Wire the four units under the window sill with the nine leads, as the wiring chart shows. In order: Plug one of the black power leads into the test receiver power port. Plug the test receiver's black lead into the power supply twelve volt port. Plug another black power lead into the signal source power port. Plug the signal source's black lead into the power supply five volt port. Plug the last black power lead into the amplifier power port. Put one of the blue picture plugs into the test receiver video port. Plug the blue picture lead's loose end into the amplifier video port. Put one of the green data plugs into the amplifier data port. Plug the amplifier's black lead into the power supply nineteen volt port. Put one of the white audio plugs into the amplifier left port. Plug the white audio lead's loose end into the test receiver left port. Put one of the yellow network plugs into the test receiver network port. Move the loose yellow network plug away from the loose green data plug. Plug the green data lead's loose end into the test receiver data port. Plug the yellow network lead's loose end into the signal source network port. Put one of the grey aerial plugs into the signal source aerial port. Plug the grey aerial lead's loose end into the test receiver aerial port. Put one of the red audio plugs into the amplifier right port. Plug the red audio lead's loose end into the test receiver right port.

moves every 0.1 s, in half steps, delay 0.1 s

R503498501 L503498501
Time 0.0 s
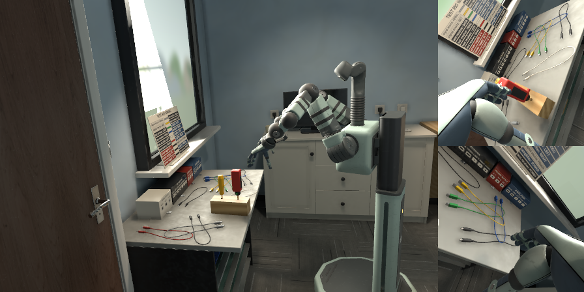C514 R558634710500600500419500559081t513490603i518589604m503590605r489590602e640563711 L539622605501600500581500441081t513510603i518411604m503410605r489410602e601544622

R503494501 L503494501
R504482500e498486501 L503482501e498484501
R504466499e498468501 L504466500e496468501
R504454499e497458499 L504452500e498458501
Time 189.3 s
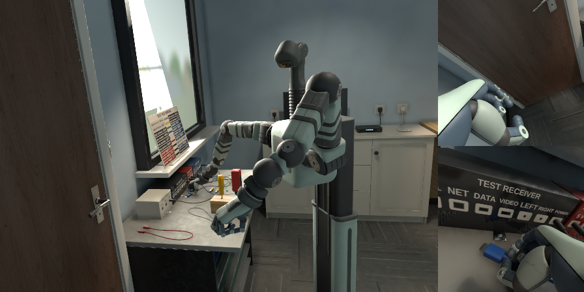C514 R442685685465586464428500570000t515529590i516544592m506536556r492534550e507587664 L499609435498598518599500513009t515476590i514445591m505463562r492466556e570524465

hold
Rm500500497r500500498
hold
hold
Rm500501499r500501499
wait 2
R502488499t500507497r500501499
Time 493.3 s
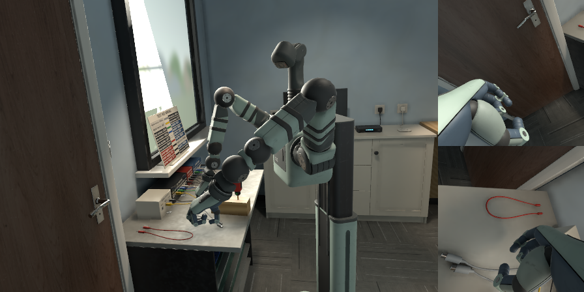C514 R473659592522596515406526477013t514521591i514557591m505536562r492533556e503539599 L482609451500598517600500498013t514479591i514442592m506463562r492466556e565527462

R527546483494474513500
R525536488
R516520491498498501500
hold
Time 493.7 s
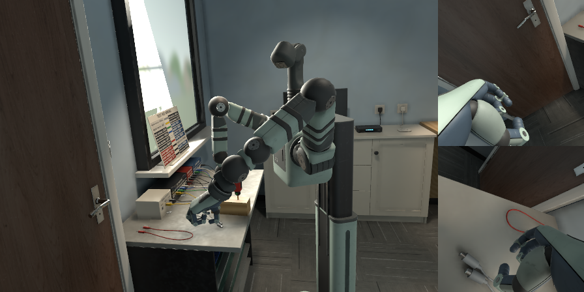C514 R478669588509598515412515456013t514521591i514557591m505536562r492533556e497549599 L482609451501599517600500498013t514479591i514442592m506463562r492466556e565527462

hold
hold
hold
hold
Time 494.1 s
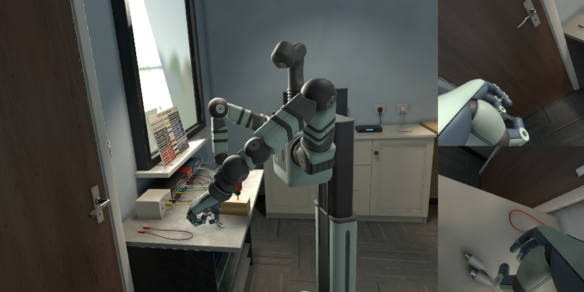C514 R479670587509599514412515455013t514521591i514557591m505536562r492533556e496549599 L482609451500599517600500498013t514479591i514442592m506463562r492466556e565527462

R501500504
hold
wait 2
R514514497502494506500t500501500
R524528490504486509500
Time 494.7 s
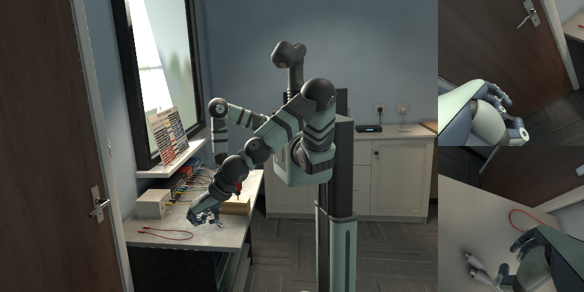C514 R479670587508599515412514455013t514521591i514557591m505536562r492533556e495551598 L482609451500599517600500498013t514479591i514442592m506463562r492466556e565527462

R530534488504484511500
R530534488504484511500
R523530493503488507500
R516524498501492504500
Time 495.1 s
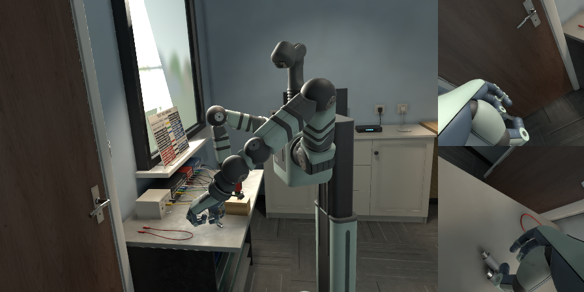C514 R484677585500598518416510446012t514522591i514557591m505536562r492533556e493558593 L482609451501598517600500498013t514479591i514442592m506463562r492466556e565527462

R509522501501494502500
R505520502501496502500
R505520502
R505518502500498500500
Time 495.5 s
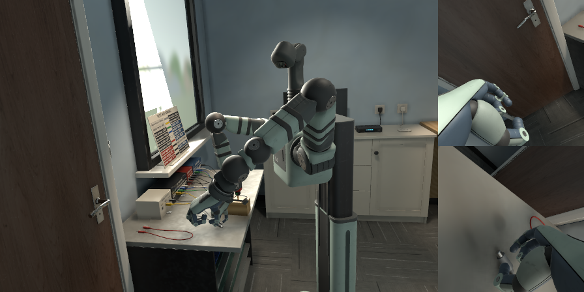C514 R486683584497598520419509442012t514522591i514557591m505536562r492533556e491566591 L482609451500599517600500498013t514479591i514442592m506463562r492466556e565527462

R503512501
hold
hold
Rt500501500i500498500
